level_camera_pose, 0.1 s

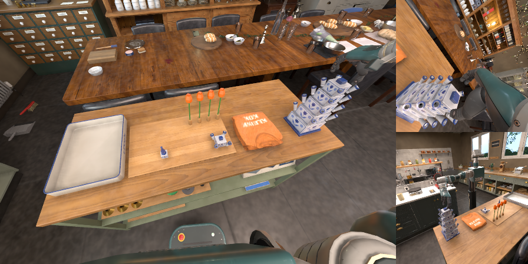R 574 325 509, 32 93 20, -33 -9 94, 76, tips 15 2 125, 24 92 126, 6 93 126, -10 40 66, -21 39 59. Base. Camera 642, 0 81 59, 100 0 0
R644581377532593520467491594076t500500500i500500500m500500500r500500500l500500500 B500500500

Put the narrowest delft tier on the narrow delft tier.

R633583374529593523455492589070t500504500i500498500m500497500r499500500
